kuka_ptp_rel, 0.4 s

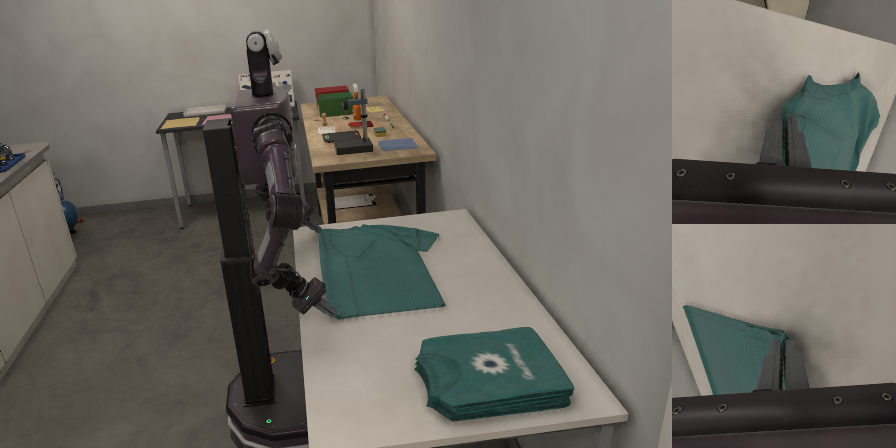R joints 14 69 -122 103 67 -24 -24, 196 -344 25, 69 0 -73, -73 0 -69, 3. L joints 10 64 -117 106 70 -28 -31, 197 294 27, 69 0 -73, 73 0 69, 3. Torso joints 879. Base. Camera 131 -1911 1048, 6 91 -41, 99 -10 -7

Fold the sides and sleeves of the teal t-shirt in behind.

R: PTP_REL {A1 -1.82, A2 0.41, A3 1.77, A4 0.30, A5 -0.34, A6 0.43, A7 -0.51}
R: GRIP(0.0)
L: PTP_REL {A1 -0.19, A2 0.10, A3 -0.22, A4 0.18, A5 0.01, A6 -0.14, A7 -0.42}
L: GRIP(0.0)
